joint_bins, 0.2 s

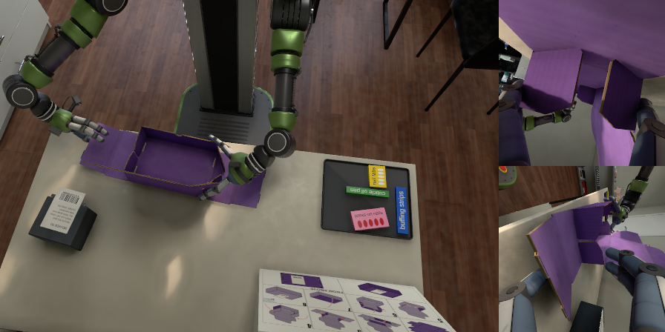R joints 37 5 70 26 -87 -116, 438 -279 57, 23 90 -37, 10 36 93, 70, tips 0 -45 146, 12 43 147, -12 43 146. L joints 3 2 66 71 -50 161, 483 44 49, -11 -87 -48, 99 -5 -14, 126, tips 0 88 139, 12 -84 141, -12 -89 139. Torso joints 757. Base. Camera 879 193 1034, -39 -3 -92, -12 99 2

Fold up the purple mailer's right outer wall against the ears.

126 128 135 132 118 126 141 128 128 128 128 128 128 128 128 128 128 128 128 128 128 128 255 128 128 128 128 128 128 128 128 128 128 128 128 128
